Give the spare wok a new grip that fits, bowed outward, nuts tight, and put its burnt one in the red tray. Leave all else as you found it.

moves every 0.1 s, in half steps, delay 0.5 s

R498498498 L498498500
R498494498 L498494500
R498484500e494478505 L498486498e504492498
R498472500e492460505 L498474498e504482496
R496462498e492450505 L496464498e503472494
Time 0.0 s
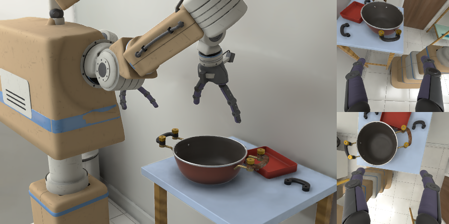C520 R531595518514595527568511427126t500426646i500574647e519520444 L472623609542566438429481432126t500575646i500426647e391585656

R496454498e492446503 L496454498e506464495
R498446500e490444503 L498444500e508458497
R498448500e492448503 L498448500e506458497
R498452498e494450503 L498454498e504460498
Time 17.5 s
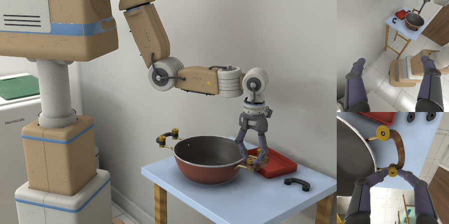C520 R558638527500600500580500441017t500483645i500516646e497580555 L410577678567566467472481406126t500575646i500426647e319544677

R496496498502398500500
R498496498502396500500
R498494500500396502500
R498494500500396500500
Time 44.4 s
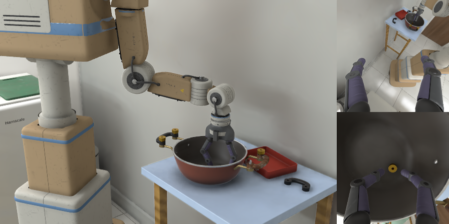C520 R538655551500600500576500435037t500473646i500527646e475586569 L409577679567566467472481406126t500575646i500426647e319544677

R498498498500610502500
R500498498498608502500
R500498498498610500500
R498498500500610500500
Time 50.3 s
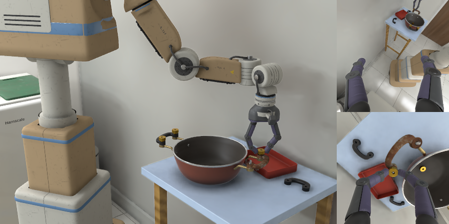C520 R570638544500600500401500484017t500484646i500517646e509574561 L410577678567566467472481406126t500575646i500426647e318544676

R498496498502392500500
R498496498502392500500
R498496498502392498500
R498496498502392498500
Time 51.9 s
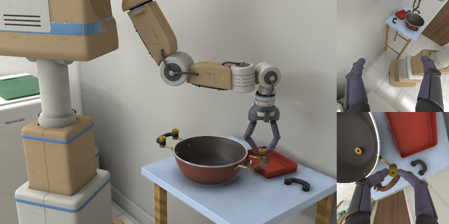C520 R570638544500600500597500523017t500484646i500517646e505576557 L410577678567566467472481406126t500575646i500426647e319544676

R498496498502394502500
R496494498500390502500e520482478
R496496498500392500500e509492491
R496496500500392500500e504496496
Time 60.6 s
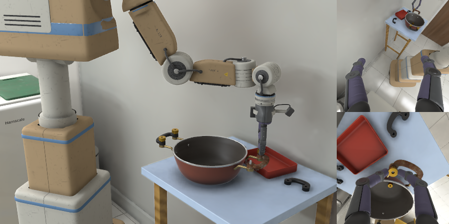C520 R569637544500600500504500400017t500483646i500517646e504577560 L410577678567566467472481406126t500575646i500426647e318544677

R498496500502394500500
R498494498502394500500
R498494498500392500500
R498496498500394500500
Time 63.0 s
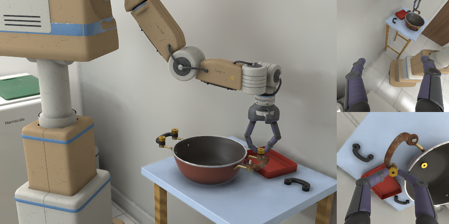C520 R569637544500600500401500490017t500483646i500517646e512570549 L410577678567566467472481406126t500575646i500426647e318544676

Rt500499500i500499500
R498494498502502498500t500498500i500502500
R498496498502510498500t500496500i500504500
R498496500500548500500t500494499i500505499
R498496500500586502500t500495500i500505499
R498496500500606500500i500503500
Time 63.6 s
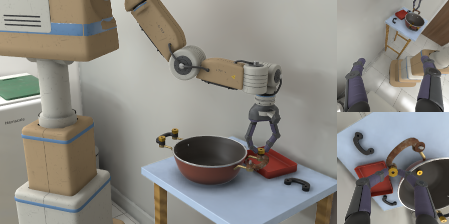C520 R569637544500600500402500480019t500482646i500518647e512570549 L410577678567566467472481406126t500575646i500426647e318544676

R496498498500610500500
R496498498498612500500
R498496500498608500500
R498496500500608500500
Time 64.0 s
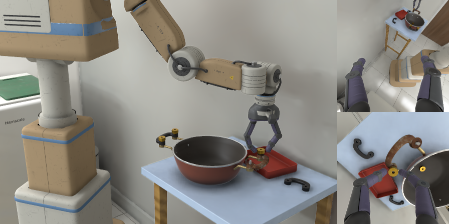C520 R570637544500600501401500514030t500476646i500523646e511572551 L410577678567566467472481406126t500575646i500426647e318544676

R498496498500610500500
R498498498500610500500
R498498498498610500500
R498496498498608500500
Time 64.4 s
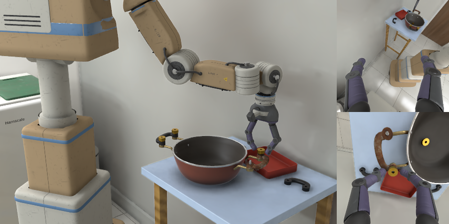C520 R569637544500600500443500582032t500476646i500524647e507575556 L410577678567566467472481406126t500575646i500426647e318544676

R496496498500610500500
R498496500500608498500
R498498500500608500500
R498498498500608500500
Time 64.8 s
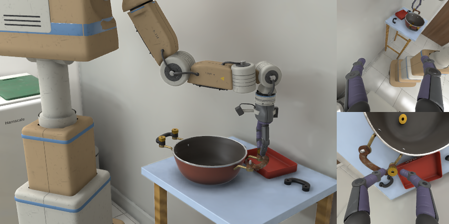C520 R569637544500600500521500598032t500476646i500524647e505577558 L410577678567566467472481406126t500575646i500426647e319544676

R498496498500610500500
R498496498498610500500
R498496498500610500500
R498496498500608500500
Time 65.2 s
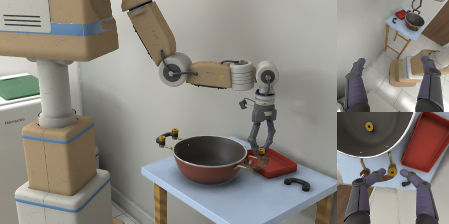C520 R569637544500600500580500559032t500476646i500524647e503578559 L410577678567566467472481406126t500575646i500426647e319544676

R498496498500608500500
R498498498500608500500
R498498500500610500500
R498496500500610500500
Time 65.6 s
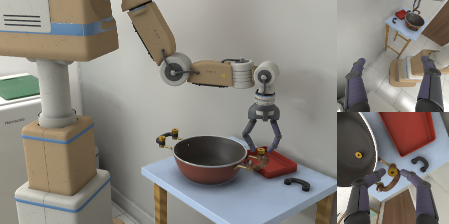C520 R569637544500600500596500471032t500476646i500524647e504577560 L410577678567566467472481406126t500575646i500426647e319544676

R498496498500612500500e527484510
R496496498500610502500
R498496500500608502500
R498498498498610502500
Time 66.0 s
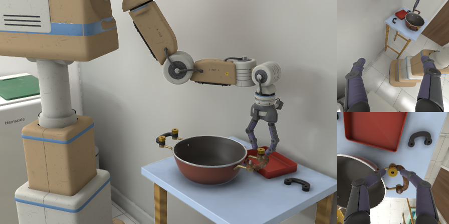C520 R569637544500600501545500411032t500476646i500524647e506576560 L410577678567566467472481406126t500575646i500426647e318544676

R496496498498612500500e519488510
R498496498500608500500e506496505
R496498498500610500500e502498502
R498496500500610500500e502498502
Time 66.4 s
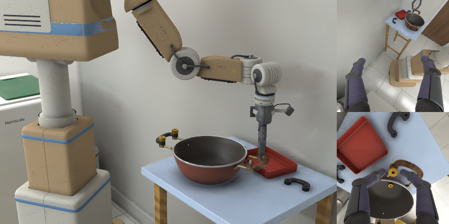C520 R569637544500600501465501406032t500476646i500524647e512573562 L410577678567566467472481406126t500575646i500426647e318544676

R498496500500606500500e500500500
R498496498500582500500e502498500
R496498498500554500500e500498500
R498498498500532500500
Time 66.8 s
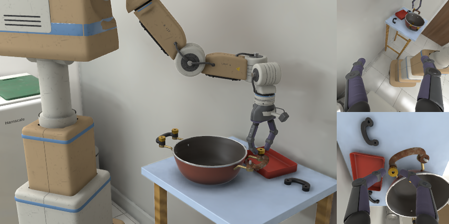C520 R569637544500600500407500462032t500476646i500524647e515571564 L410577678567566467472481406126t500575646i500426647e318544676

R498496498500516500500
R498496500500508500500
hold
hold
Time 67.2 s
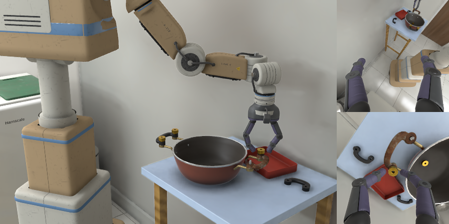C520 R569637544500600500403500523032t500476646i500524647e515571564 L410577678567566467472481406126t500575646i500426647e318544676

R498496498502500500500
hold
hold
hold
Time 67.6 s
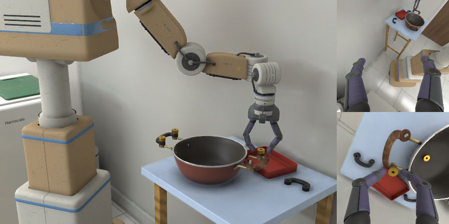C520 R569637544500600500405500531032t500476646i500524647e515570564 L410577678567566467472481406126t500575646i500426647e318544676

Rt500505500i500495500
R496498498
R496498498498498500500t500505500i500495500
Rt500505500i500495500
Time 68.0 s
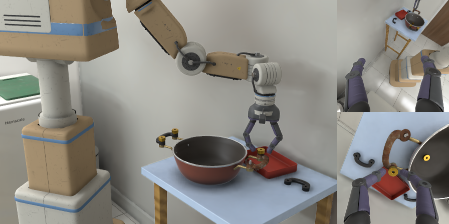C520 R569637544500600500405500531032t500476646i500524647e515570564 L410577678567566467472481406126t500575646i500426647e318544676

Rt500505500i500495500
R498498498502492500500t500501500i500498500
R498498498502454500500t500507497i500489496
R496496498500414500500t500513494i500480491
R496496498500392498500t500517492i500474487
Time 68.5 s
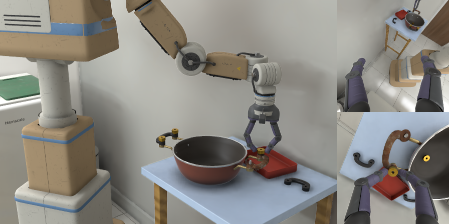C520 R569637544500600500405500530021t500481646i500519647e515570564 L410577678567566467472481406126t500575646i500426647e318544676

R498496498500390498500i500475488
R498496500500392500500t500517493
R498496498500390500500
R498496498502390500500
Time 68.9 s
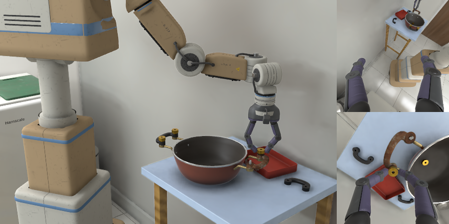C520 R569637544500600500400500498018t500483646i500517647e513572563 L410577678567566467472481406126t500575646i500426647e318544676

R498496498502392498500
R498496498502392498500
R498494498500390500500
R498496498500390500500
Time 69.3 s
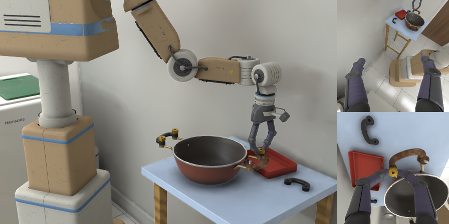C520 R569637544499600499434499425017t500483646i500517646e508575560 L410577678567566467472481406126t500575646i500426647e318544676

R498496498502390500500
R498494498502390498500
R498496498500390498500
R498496498500390500500
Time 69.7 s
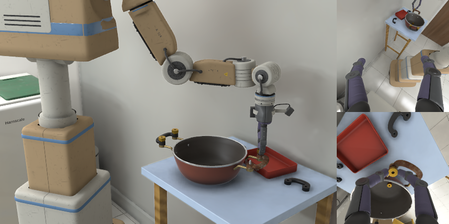C520 R569637544499600500508500400017t500483646i500517646e505577560 L410577678567566467472481406126t500575646i500426647e318544676

R498494498500392500500
R498496500502390500500
R498496500502392500500
R498494498500392500500
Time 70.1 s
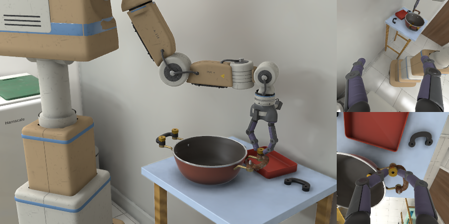C520 R569637544500600500579500438017t500483646i500517646e503578559 L410577678567566467472481406126t500575646i500426647e318544676

R498494498500392500500
R498496498500390500500e519488488
R498496498500392500500
R498494498500392500500
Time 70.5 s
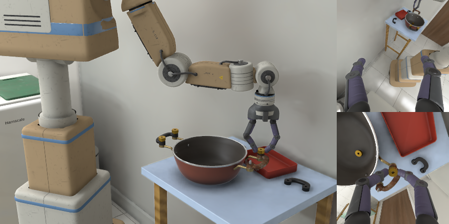C520 R569637544500600500599500515017t500483646i500517646e503577559 L410577678567566467472481406126t500575646i500426647e318544676

R498494498500392502500
R498496500500392502500
R498496500502392500500
R498494498502390500500
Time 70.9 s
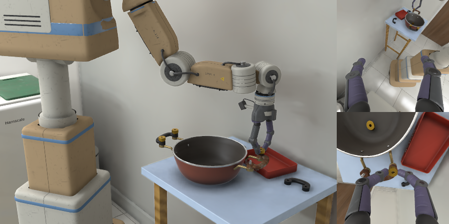C520 R569637544500600500565500576017t500483646i500517646e505576557 L410577678567566467472481406126t500575646i500426647e318544676

R496494498500390500500e513488487
R496496498500392502500e502498500
R498498500500390502500e502498502
R496496498500392500500e502498498
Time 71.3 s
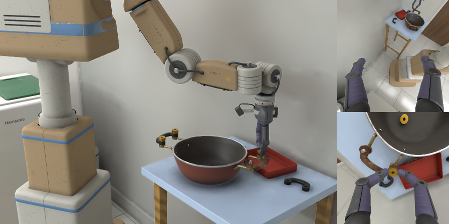C520 R569637544500600500480500598017t500483646i500517646e510573552 L410577678567566467472481406126t500575646i500426647e318544676

R496496498500400500500e500500502
R498492498500436500500
R498486498e499504514
R498478498
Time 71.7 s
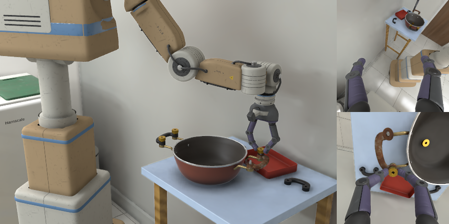C520 R569637544500600500415500552017t500483646i500517646e511571550 L410577679567566467472481406126t500575646i500426647e318544676

R498472500
R498466500e507502534
R498464498500500500500e503504538
R496476498e502502524
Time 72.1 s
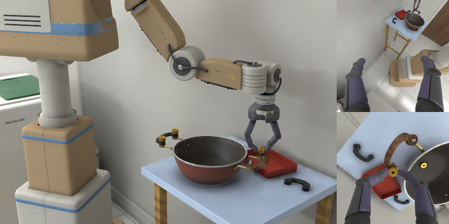C520 R569636543500600500400500506017t500483646i500517646e511571551 L410577678567566467472481406126t500575646i500426647e318544676

Re503500508
hold
hold
R475498514500504500500
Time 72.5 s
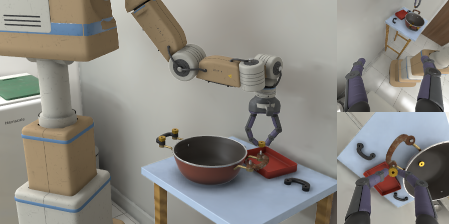C520 R569629544500600500400500506017t500483646i500517646e512572558 L410577678567566467472481406126t500575646i500426647e318544676

R450500530500508500500e455530562
R428502546500510500500e435538582
R414506556500512500500
R409518560500514500500
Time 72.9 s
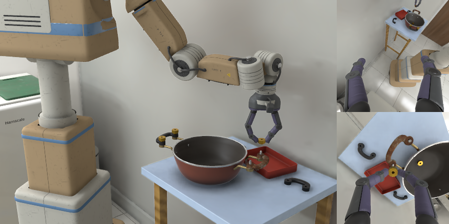C520 R569629544500600500400500506017t500483646i500517646e513572559 L410577678567566467472481406126t500575646i500426647e318544677

R414532556500516500500e405526544
R430556544500518500500
R446578531500516500500
R466592521502514500500
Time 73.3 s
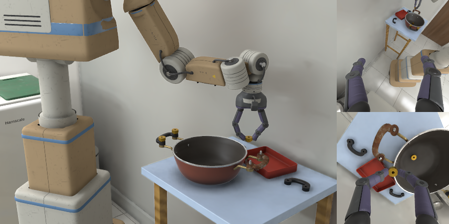C520 R556630553500600500401500513017t500483646i500517646e501579575 L410577679567566467472481406126t500575646i500426647e318544676

R479592512502514502500
R486572503502510502500
R492548501502506500500
R496532500
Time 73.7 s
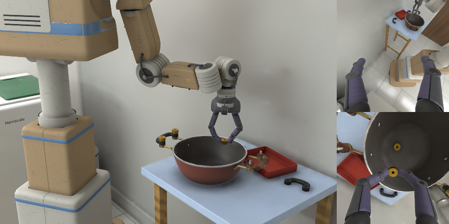C520 R542639563501600499403501524017t500483646i500517646e486583580 L409577679567566467472481406126t500575646i500426647e319544676

R498524498
hold
R498502496
hold
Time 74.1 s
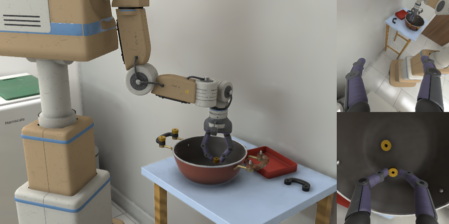C520 R538656565500600499405500532017t500483646i500517646e478585560 L410577678567566467472481406126t500575646i500426647e318544676

hold
hold
hold
R500498498
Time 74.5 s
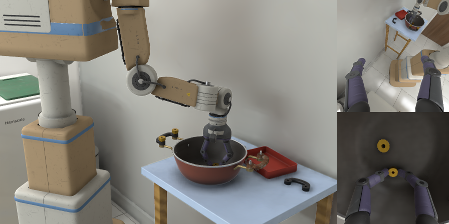C520 R538661566500600500406500533017t500483646i500517646e478584555 L410577679567566467472481406126t500575646i500426647e319544677

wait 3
Rt500509497i500487496
Rt500501500i500499500
Rt500498500i500502500
Rt500496500i500504500
Rt500493500i500506500
Rt500493500i500506500
R500498498t500496500i500504500
hold
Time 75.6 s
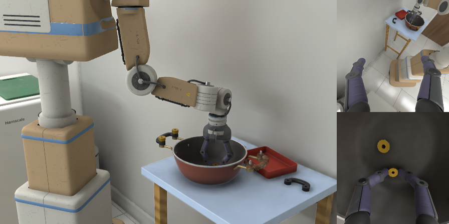C520 R538661565500600500406500533019t500482646i500518647e478584555 L409577679567566467472481406126t500575646i500426647e319544676

hold
hold
R500482498
R500458498500502500500
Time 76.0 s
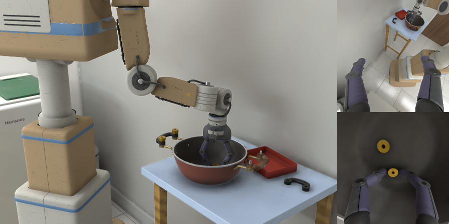C520 R538661565500600500406500533033t500475646i500524647e478584555 L410577679567566467472481406126t500575646i500426647e319544676

R506432495496504502500
R511412489490508505500
R518404478487512509500e538494589
R529412467483514512500
R544426454483514512500
